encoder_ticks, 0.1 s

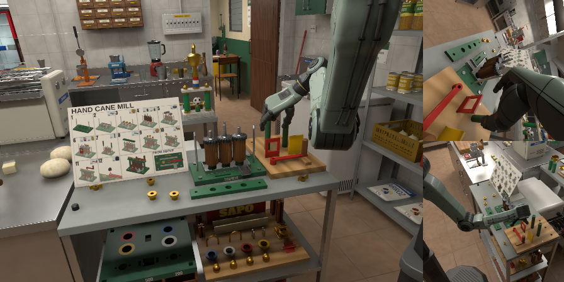R joints 55 20 91 46 -102 -111, 509 -349 132, 39 -21 -90, 49 87 0, 45, tips 20 12 149, 20 100 150, 8 53 90, -13 48 80. Torso joints 834. Camera -122 492 515, 71 -59 -39, -66 -75 -5
2670,2281,3082,2566,889,787,45,20,12,149,20,100,150,8,53,90,-13,48,80,834

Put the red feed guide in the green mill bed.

2668,2273,3059,2558,913,767,45,20,12,149,20,100,150,8,52,90,-13,49,80,834
